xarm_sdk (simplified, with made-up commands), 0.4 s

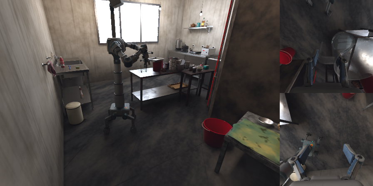R 435 -264 1167, 24 9 -97, 35 -94 0, 96. L 444 237 1010, 2 0 -100, -37 93 0, 48. Base. Camera 288 -2034 1537, 2 91 -40, 100 -3 0
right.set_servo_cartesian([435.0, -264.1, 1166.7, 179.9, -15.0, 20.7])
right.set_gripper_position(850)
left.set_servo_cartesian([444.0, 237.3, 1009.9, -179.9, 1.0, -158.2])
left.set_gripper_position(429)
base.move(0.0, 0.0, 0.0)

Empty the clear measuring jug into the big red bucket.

right.set_servo_cartesian([434.5, -262.0, 1167.4, 179.7, -15.0, 20.8])
left.set_servo_cartesian([443.5, 239.3, 1010.6, -180.2, 0.9, -158.2])
left.set_gripper_position(345)
base.move(9.2, -49.0, -1.3)
